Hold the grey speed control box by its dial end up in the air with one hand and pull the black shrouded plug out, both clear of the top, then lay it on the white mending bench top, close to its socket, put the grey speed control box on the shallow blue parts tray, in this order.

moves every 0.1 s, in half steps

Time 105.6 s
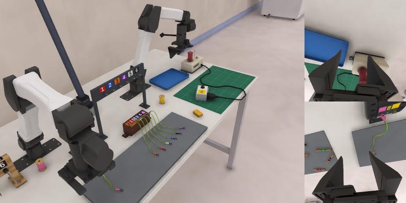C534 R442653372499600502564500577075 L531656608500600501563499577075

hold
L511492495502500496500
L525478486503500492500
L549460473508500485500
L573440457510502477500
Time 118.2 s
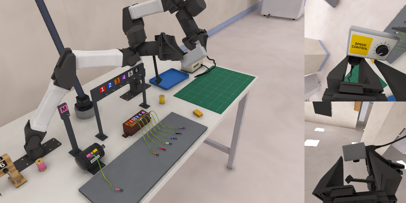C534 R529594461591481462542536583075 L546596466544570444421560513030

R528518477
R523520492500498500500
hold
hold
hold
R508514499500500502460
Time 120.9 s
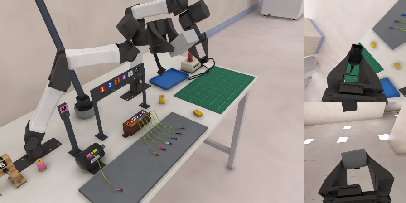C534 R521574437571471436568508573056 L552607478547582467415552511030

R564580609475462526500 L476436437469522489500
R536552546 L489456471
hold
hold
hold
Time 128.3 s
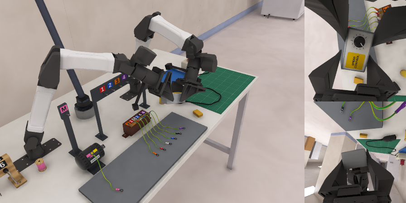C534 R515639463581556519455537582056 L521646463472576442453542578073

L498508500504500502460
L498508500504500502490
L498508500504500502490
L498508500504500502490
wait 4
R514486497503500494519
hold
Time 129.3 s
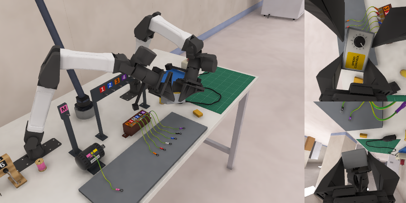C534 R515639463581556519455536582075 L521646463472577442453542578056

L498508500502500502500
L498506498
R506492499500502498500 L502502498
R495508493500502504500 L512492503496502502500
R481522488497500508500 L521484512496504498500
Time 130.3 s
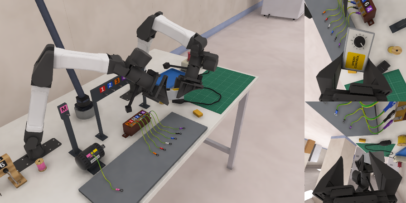C534 R508642460578560518454535581075 L522652480472587459477536591056

R470474483 L461518629523558472500
R470478481 L467510633520562476500
R476474482 L471510636520564480500
R484462482500500498500 L473510634519564486500
R489452485 L477510632517564490500
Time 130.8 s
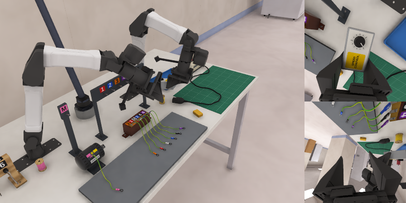C534 R503636456578560518454536581075 L516658515479597493539515591056

R496444483500498496500 L483510635517566492500
R500438484501498494500 L487514631519568494500
R498438484 L494516628521568494500
R496442483 L496520624520566498500
R494446483 L498524620522564500500
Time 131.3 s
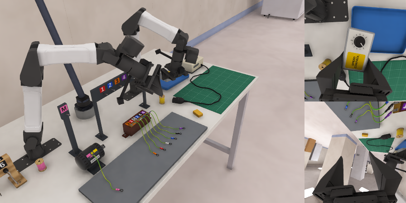C534 R502626453578559518454536581075 L516663546488598518582500557056

R495454485 L498528604522556502500
R495462489 L496522578520540504500
R495470491 L497512552514524503500
R497476494 L497504530510512501500
hold
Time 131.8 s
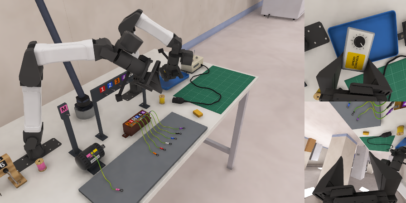C534 R502623452578559518454536581075 L516668559492595530594497534056

hold
hold
L497502512
L496512516504502500500
L494528520504502502500
L494538522504500504500
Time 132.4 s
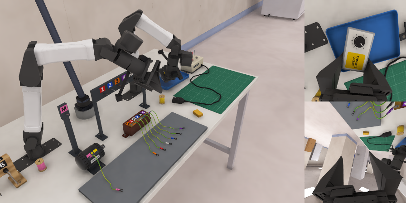C534 R502623452579559518454536581075 L516671560493595530594497533056

L494538518
L495530512
L495520508
L495512508
hold
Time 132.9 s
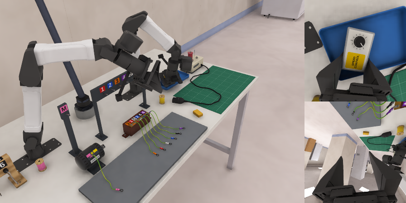C534 R502623452579559518454536581075 L516677562492595530594497534056

hold
L494506503504502502519
hold
L496506504502500502500
hold
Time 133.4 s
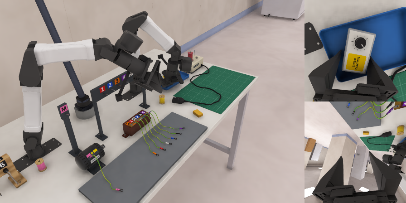C534 R502623452579559518454536581075 L515678562491595531594498533075

L502496500
L502484496498500500500
L506464497
L513440495497500494500
L514420497497500488500
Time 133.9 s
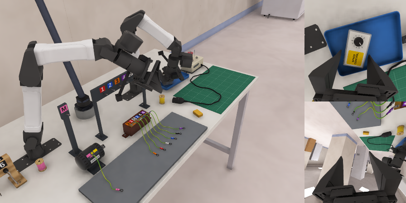C534 R502623452579559518454536581075 L516670562492595530594497533075

L510408499498500484500
L504404498500500482500
L500404500498500480500
L498412500500500480500
L500434500500500484500
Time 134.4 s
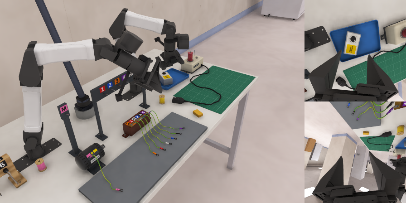C534 R502623452579559518454536581075 L517649561506595529593484533075

L498458502499500490500
L500478502
L500488500500500496500
hold
hold
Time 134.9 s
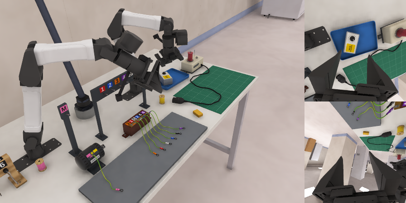C534 R502623452579559518454536581075 L516646561509595529592481533075

hold
hold
hold
hold
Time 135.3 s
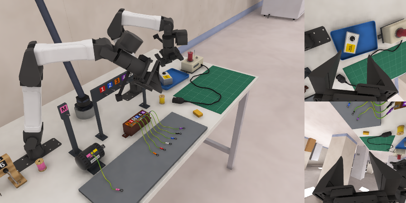C534 R502622452579559518454536581075 L516646561509595529592481533075

hold
hold
hold
hold
hold
hold
hold
hold
hold
hold
hold
hold
hold
hold
hold
hold
hold
hold
hold
hold
hold
hold
hold
hold
hold
hold
hold
hold
hold
hold
hold
hold
hold
hold
hold
hold
hold
hold
hold
hold
hold
hold
hold
hold
R498484496
hold
R498484496500500496500
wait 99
done
